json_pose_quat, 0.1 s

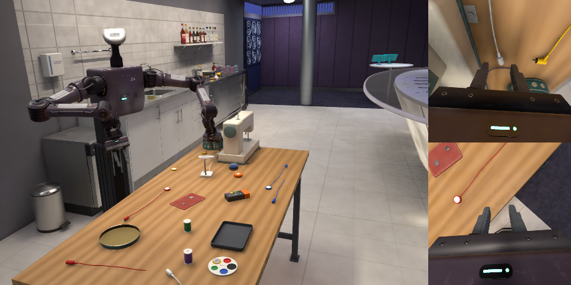R 406 -301 966, 44 -10 -89, -47 -87 -14, 34. L 456 388 856, -7 41 -91, -99 -16 0, 40. Base. Camera 1716 -1293 1531, -58 76 -29, 80 60 -3
{"right": {"position": [0.406, -0.301, 0.966], "rotation": [0.009, -0.939, 0.252, -0.234], "gripper": 0.034}, "left": {"position": [0.456, 0.388, 0.856], "rotation": [0.137, -0.744, 0.633, 0.161], "gripper": 0.040}, "base": [0.000, 0.000, 0.000]}

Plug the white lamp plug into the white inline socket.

{"right": {"position": [0.407, -0.301, 0.966]}, "left": {"position": [0.456, 0.389, 0.850], "rotation": [0.137, -0.746, 0.632, 0.162]}}
